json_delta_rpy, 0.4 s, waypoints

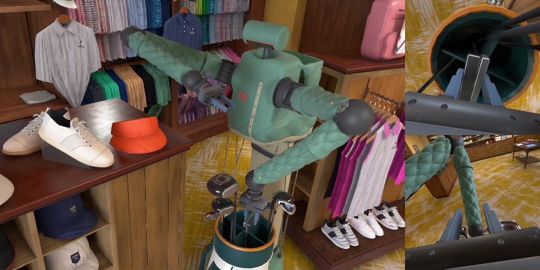R 520 197 1462, -10 95 -28, 99 10 0, 40. L 470 346 960, 1 4 -100, 26 -96 -3, 36. Camera 1481 1075 1996, -61 -65 -46, -74 67 5

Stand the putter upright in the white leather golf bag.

{"right": {"position": {"x": 0.8, "y": 0.6, "z": -44.4}}, "left": {"position": {"x": 0.6, "y": 0.1, "z": -43.5}, "rotation": {"roll": 0.2, "pitch": 0.1, "yaw": 0.0}, "grip": 0.23}}
